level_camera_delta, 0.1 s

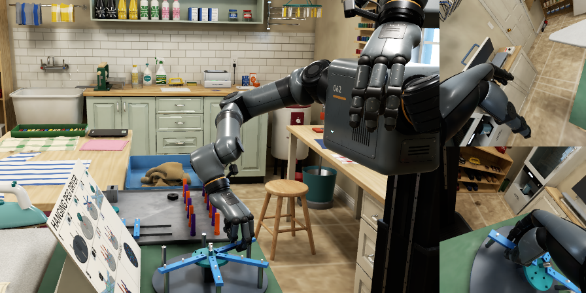R 57 532 1134, 3 100 2, 63 0 -78, 14, tips 17 30 123, 25 61 125, 6 61 124, -13 42 57. L 229 126 719, 1 100 0, 47 0 88, 96, tips 17 13 122, 29 -106 123, 6 -107 125, -18 -107 121. Base. Camera 605, 0 24 97, 100 -2 0

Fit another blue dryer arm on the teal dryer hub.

R500499500500500500504t500498500i500503500m500502500r500499500 L500500500 B500500500
